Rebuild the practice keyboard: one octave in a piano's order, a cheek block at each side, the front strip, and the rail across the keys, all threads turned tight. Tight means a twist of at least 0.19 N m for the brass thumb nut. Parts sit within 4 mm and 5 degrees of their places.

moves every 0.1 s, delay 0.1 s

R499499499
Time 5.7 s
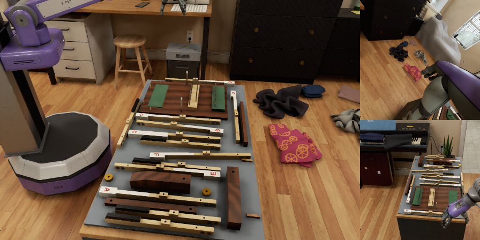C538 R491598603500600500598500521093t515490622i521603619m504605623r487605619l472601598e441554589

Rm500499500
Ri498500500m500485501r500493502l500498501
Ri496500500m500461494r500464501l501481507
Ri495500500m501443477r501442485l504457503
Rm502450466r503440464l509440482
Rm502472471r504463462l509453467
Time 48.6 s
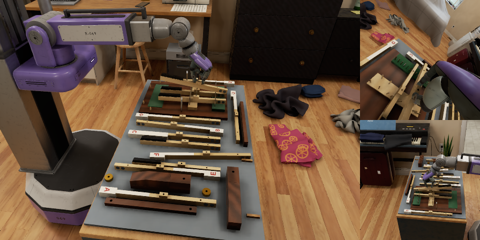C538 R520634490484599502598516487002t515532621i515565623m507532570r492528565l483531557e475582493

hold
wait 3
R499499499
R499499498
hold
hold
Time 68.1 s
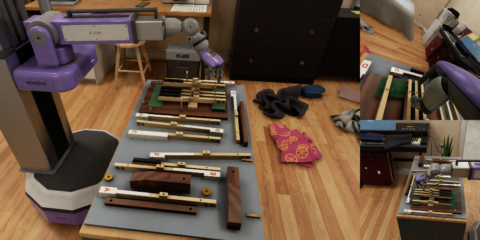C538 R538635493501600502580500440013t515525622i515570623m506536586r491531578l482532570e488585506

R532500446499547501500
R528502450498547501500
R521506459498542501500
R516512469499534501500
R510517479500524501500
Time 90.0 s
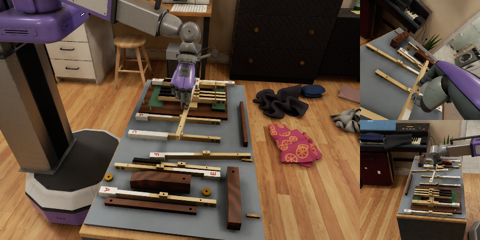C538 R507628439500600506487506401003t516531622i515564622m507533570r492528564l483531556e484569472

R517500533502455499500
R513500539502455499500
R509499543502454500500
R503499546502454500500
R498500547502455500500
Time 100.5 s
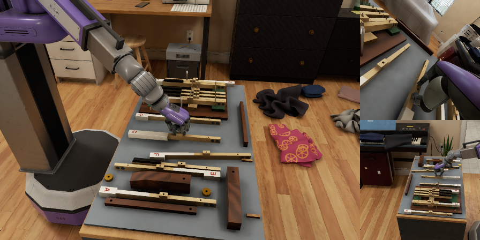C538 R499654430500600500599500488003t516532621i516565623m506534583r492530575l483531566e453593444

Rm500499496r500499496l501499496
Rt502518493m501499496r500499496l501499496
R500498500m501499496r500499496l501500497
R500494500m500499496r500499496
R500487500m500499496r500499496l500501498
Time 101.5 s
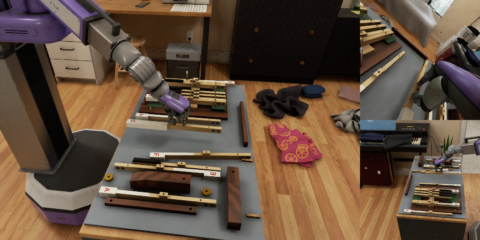C538 R499640430500600500599500488002t515532621i516565623m507532572r492528565l483531557e453582445

R505470513500500501500
R510477525500500502500
R515486538501500503500
R518493550501500504500
R518497558501500504500
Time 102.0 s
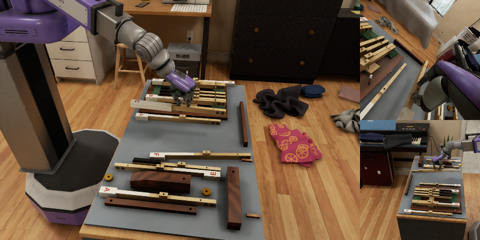C538 R504628443497600500599504488002t515532621i516565623m507532570r492529564l483531557e456570453

R516498561501500504500
R513501557501500504500
R509505549501500503500
R505509537501500502500
R503512524501500502500
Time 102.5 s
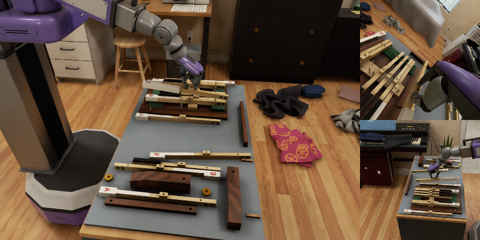C538 R511630472489599501599511488002t515532621i516565623m507532570r492529564l483531557e465569477

R501512513
R500510504
R500506500
hold
hold
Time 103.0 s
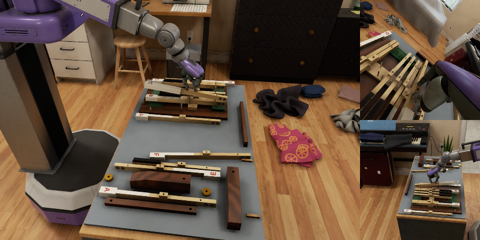C538 R511635477488599501599512488002t515532621i516565623m507532570r492529564l483531557e467573482

hold
R498499499
R497500498499500499500
R497502498499500498500
R498504499
R499505500
R499505500
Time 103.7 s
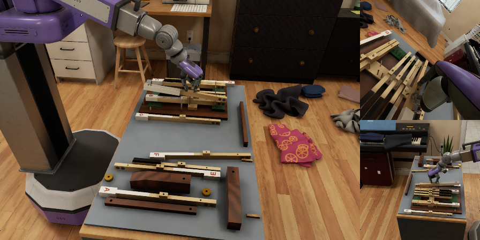C538 R511636476490599501599510488002t515532621i516565623m507532570r492529564l483531557e465574482

R498504500500500498500
R498504500500500496500
R497504500499500495500
R497505499499500495500
R497505500499500494500
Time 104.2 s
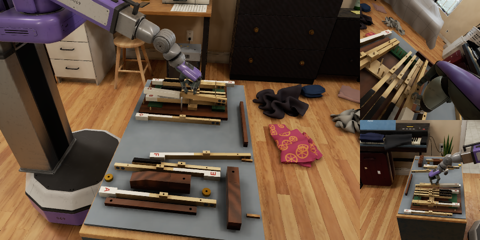C538 R510639476494600500599506488002t515532621i516565623m507532570r492529564l483531557e463578483

R497505500500500494500
R497505500500500496500
R499505499
R500505500
R500505500
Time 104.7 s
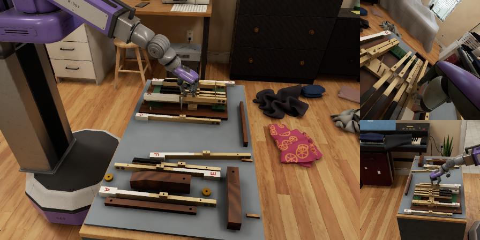C538 R509642476502600499599498488002t515532621i516565623m507532570r492529564l483531557e459582483

R499505500
R499505500
R499504500
R500504499
R500505499
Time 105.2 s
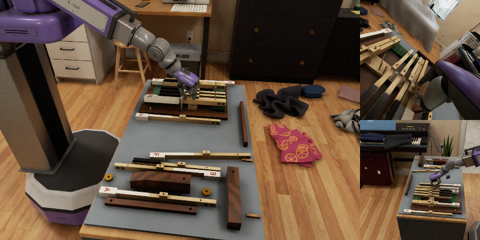C538 R509645476502600499599498488002t515532621i516565623m507532570r492529564l483531557e459584483

R499505500
R499503500
hold
hold
hold
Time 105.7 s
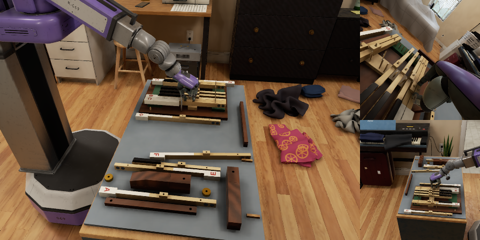C538 R509647476502600499599498488002t515532621i516565623m507532570r492529564l483531557e459586483

R499500500t501509497i502490498
Rt501500500i500501500r500500499
Rt500499500r500500499
Rr499500500
Rt500499500i499500500r499500500
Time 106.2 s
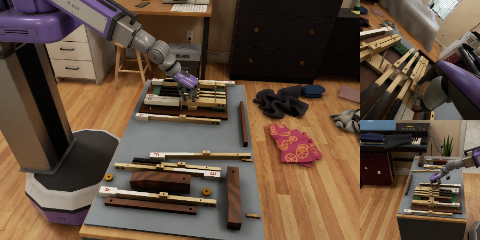C538 R509647476502600499599498488004t516531621i516567623m507532570r492529564l483531557e459586483

Rt500498500i500501500r500500499
Rt500495500i500503500r501500500
Rt500495500i500503500
Rt500495500i500502500
hold
hold
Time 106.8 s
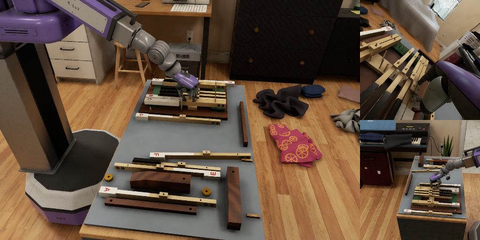C538 R509647476502600499599498488010t515526621i515571623m507532570r493529565l483531557e459586483

R500499500
R500497500r499500499
R500493500t500500501m500500502r499500501l500500501
R500487499m500502505r499501506l500500506
R500481497m500501506r499501507l499500505
R501477490m499503511r499500504l499501509
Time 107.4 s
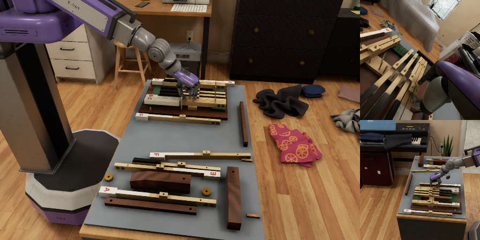C538 R509645476502600499599498488012t515525622i515571623m507532572r492529567l483531559e459584483

R503477480r500501503l499501505
R505482465r500501503l500501504
R506489451m500501503r500501503
R506495441m500501503r499501503l500501502
R503498434r499501503l500501502
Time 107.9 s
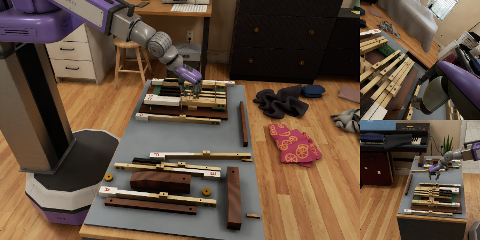C538 R511635463501600500599498488013t515525622i515571623m506535583r492530574l482532566e461576472

R500499432m500501502
R496499432500500501500r500500502
R491500433m500500501l500500501
R488499433l501500503
R485500435
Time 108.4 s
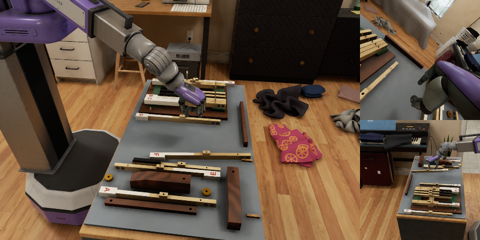C538 R511635427501600501599499488014t515525622i515571623m506536586r491531578l482533568e463577441

R482501438l500500501
R482505445l500500501
R485511456
R489517471
R493521485
